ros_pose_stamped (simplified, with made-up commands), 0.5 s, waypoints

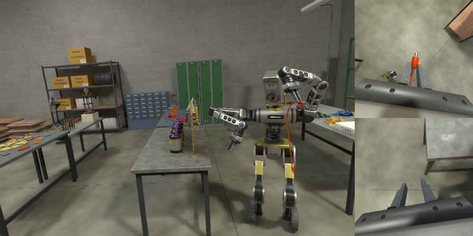R 364 -322 903, 25 -43 -86, -87 -50 0, 36. L 405 113 1278, 32 38 -87, 77 -64 0, 15. Base. Camera 1882 -81 1500, -90 -39 -21, -38 92 -7
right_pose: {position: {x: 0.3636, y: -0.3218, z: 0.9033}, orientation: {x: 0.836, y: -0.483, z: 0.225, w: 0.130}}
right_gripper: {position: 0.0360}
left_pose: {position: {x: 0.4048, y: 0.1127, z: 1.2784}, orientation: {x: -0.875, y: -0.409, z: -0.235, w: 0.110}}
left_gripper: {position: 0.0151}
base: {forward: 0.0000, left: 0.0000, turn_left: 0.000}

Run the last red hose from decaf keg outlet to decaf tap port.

right_pose: {position: {x: 0.3638, y: -0.3218, z: 0.9031}, orientation: {x: 0.836, y: -0.483, z: 0.225, w: 0.130}}
left_pose: {position: {x: 0.4048, y: 0.1128, z: 1.2784}, orientation: {x: -0.875, y: -0.409, z: -0.234, w: 0.110}}
left_gripper: {position: 0.0001}
base: {forward: 0.0147, left: -0.0001, turn_left: -0.015}
